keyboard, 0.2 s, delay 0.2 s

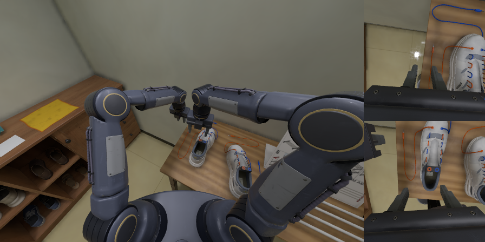R 80 491 357, 0 100 0, 96 0 -29, 70. L -3 573 511, 9 98 16, 91 -1 -41, 30. Base. Head 0 49. Camera 1538, 0 75 66, 100 0 0

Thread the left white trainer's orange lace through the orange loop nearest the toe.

R> d8 f12 w3 e2 L> d14 f25 w7 e1
